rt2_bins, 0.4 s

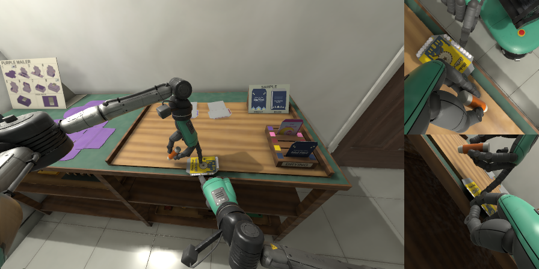R 396 94 746, 38 13 -91, 71 59 38, 0, tips 33 78 95, 29 109 121, 6 40 64, -10 37 59, -22 37 55. L 464 245 825, -22 59 -77, 10 80 59, 12, tips 16 -32 124, 21 -59 127, 4 -58 126, -13 -141 102, -20 -37 55. Base. Head 18 29. Camera 189 28 1204, 69 27 -67, 30 -95 -7

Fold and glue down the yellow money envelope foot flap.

0 132 130 135 128 128 128 255 128 128 128 128 128 128 128 128 128 128 128 128 128 128 128 128 128 128 128 128 128 255 128 128 128 128 128 128 128 128 128 128 128 128 128 128 128 128 128 128 128 128
